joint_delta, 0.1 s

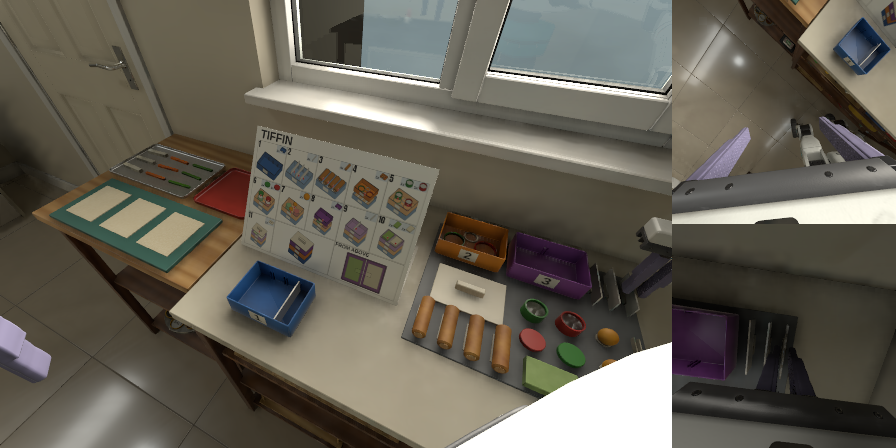R joints 108 96 -137 53 107 -66 4, 218 -764 44, 0 -1 -100, -76 -64 1, 16. L joints -29 130 41 122 -58 76 -129, 362 251 295, 0 0 -100, 0 -100 0, 128. Torso joints 394. Base. Head -24 44. Camera 145 -33 587, 66 -29 -70, -41 -91 0

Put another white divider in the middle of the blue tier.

R487481460487551531486500 B500500500 E501500
